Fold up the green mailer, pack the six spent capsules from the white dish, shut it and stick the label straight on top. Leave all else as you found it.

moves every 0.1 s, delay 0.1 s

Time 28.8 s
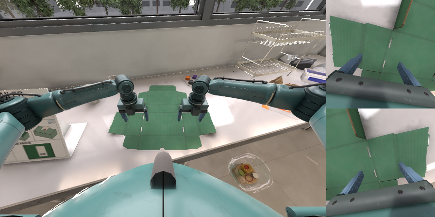C545 R532613337495600500600505501100e598546301 L464611339505600500600495501100e399553300 E500546

R505509452 L496509451
R505509455e516503486 L496508455
R503506471e509500492 L497505471
L499502489
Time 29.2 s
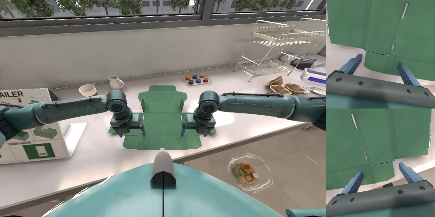C545 R534616318495600500600505501100e607547294 L462615319505600500600495501100e390555293 E500546

hold
R500500501
R499501500 L500501500
R497508500500501500500 L499507501500501500500
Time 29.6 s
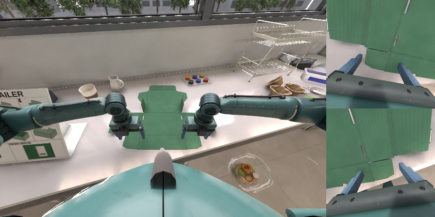C545 R534617317495600500600505501100e608547293 L462615318505600500600495501100e389555291 E500546

R496515500 L498515501
R497517500 L498518501
R499515500 L500515501
R497509500 L503509500
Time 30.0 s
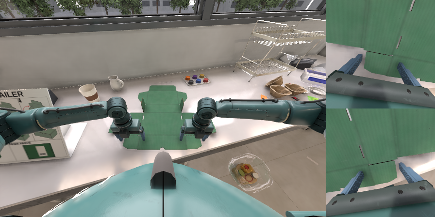C545 R533622317495600500600505500100e606550294 L461620319505600500600495500100e389557291 E500546

R493509500 L507508500
R490508500 L510507500
R487508500 L512507499
hold
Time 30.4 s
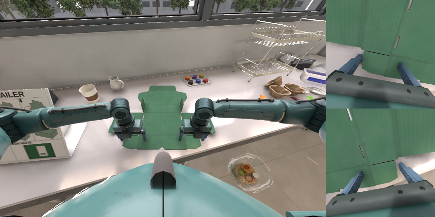C545 R531622318497600500600503500101e604550296 L463621320503600501600497500101e391558293 E500546

L508505499
L508496499
L510485499
L513475500
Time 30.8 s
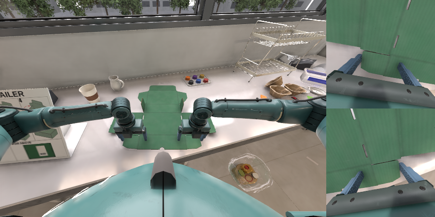C545 R531622318497600500600503500101e603550297 L463620319503600500600497500102e392558293 E500546

L518472500
L523476500
L523483500500501497500
L507496500e498496500
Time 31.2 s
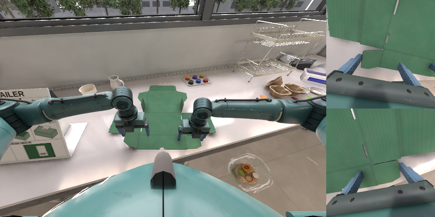C545 R531622318497600500600503500101e603551297 L468608319502600500600498500102e394554297 E500546

L488510500
L478522500
L479527500
L492530501
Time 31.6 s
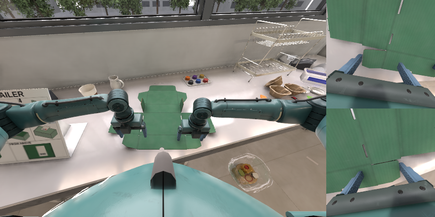C545 R530622318497600500600503500101e603551297 L463613319504600500600496499100e391554294 E500546

L505528501
L511517501
R496506499 L510507500
R495497499 L510506500
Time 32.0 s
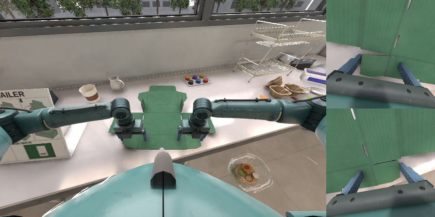C545 R531622318497600500600503500101e603551297 L463621319503600501600497500100e391558293 E500546

R493486499
R489477500
R484474500
R479476500e490487510
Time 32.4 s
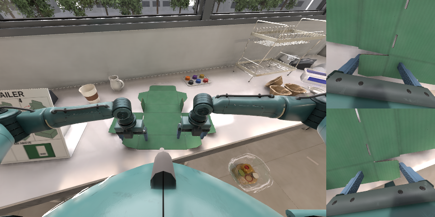C545 R529616318497600500600503500102e603549297 L464621319503600500600497500101e392559294 E500546

R479481500500499504500e491491508 L505505500499500496500
R494492499500499510500e514500490 L503500500499500490500
R514504500500499517500e536508469 L500494500500501484500
R527511500500500520500e549508454 L497491499500501480500
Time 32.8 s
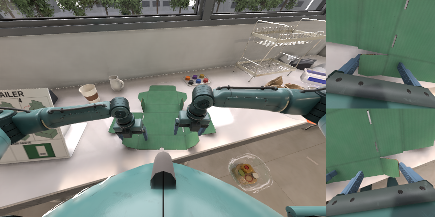C545 R526609317490600500600510500100e602545299 L464620319509600500600491500100e391558292 E500546

R528513500500500520500 L494490500500500479500
R517516499500500519500 L493491500499500480500
R504516500500500516500 L495492500500500483500
R490510501500500510500 L502496500500499489500
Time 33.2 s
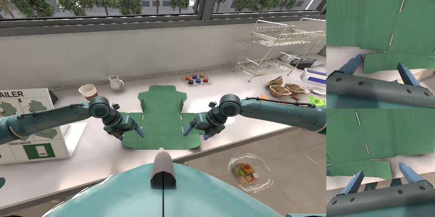C545 R535615317463593500593537500100e618548281 L462616319536593499593464499100e380557280 E500546

R482502501 L510498500
R480495500 L513493500
R486489500500500501492 L511486501500501500492
R489483500 L510482500
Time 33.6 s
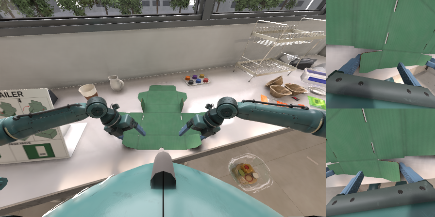C545 R529615317458591500591542500099e618551281 L465613318542591500591458500100e379557278 E500546

R488482499500500500486 L512482500500500500482e505494510
R485485500 L514486500e507495512
R484490500500500500485 L516490500500500500485
R483494500 L517495500
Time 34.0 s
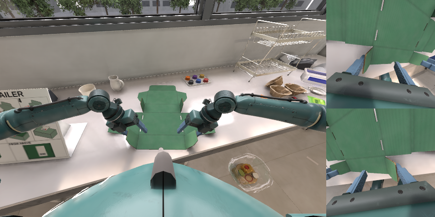C545 R524608317458591500591542500076e615549284 L470606319542591500591458500076e381555282 E500546

R483499500500500501484 L518499500500500499485
R481504500500500502500 L519503500500500498500
R480508500500499504486 L520507500500500496486
R481513500500500505500e492508506 L518512500500500495500
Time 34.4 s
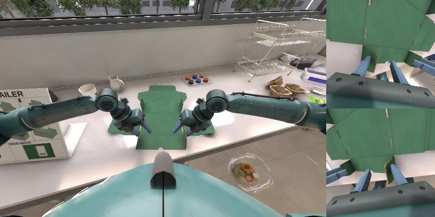C545 R516608317457590500590543500052e611550289 L478606319543590500590457499052e385556287 E500546

R484516501500500505493 L516515500500500495492
R489518500500500504500 L512518500500500496500
R492519500500500503500 L509519500500500497500
R494518500 L506518499
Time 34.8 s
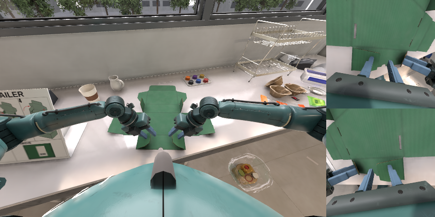C545 R510614317451587500587549500040e608554291 L484613319549587500587451499039e389561289 E500546

R496513500 L504513500
R500501500500500497500 L500500500500500503500
R505491500500500494504 L495490500499500506504
R514483500500500489500 L486483500500500511500
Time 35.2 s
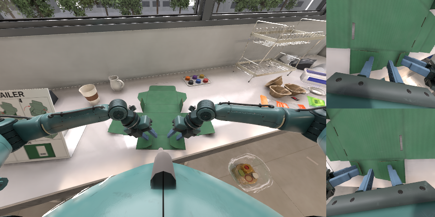C545 R509617317453588500588547500040e606556292 L485615319547588500588453499039e390563289 E500546

R523480499500500484514 L477481500500500516512
R530487500500500481500 L469487500500500519500
R532494498500500481487e500481504 L468492502500501518518e500481507
R524497483500500484500e498485504 L482484511501504512500
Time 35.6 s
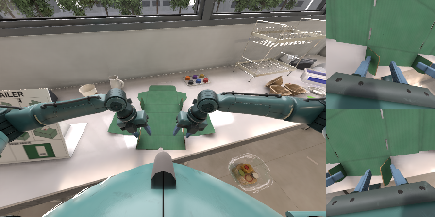C545 R520610317475597500597525500054e606549295 L475608319525597500597475500058e390556292 E500546

R512499467500500486500 L500475520501508506500
R506500459500500486500 L512479524501513504500
R505502461500500487460 L516491524501517504500
R503507477500500492500 L517499523502519504500
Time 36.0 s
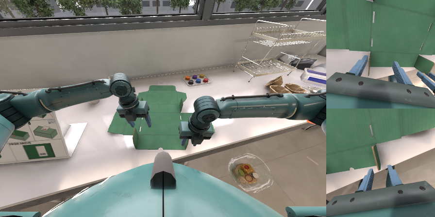C545 R525610304496600501600504500036e603545297 L475601327515599499598484485070e395550298 E500546

R502514492 L519503523502520504500
R502517500 L519508521502519505500
R502517502 L517512520502519505500
R501510501 L513518515503519504500
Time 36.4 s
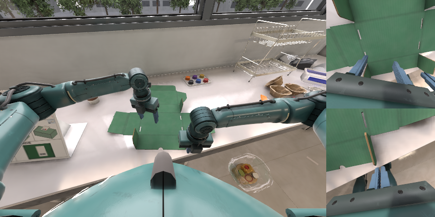C545 R526615300500600500600500500000e601548299 L483603336508600497590491458070e408549306 E500546

R500504500 L510524510503519504500
L508528505502519504500
R500500500 L506527503502518504500
L503517502502511502500
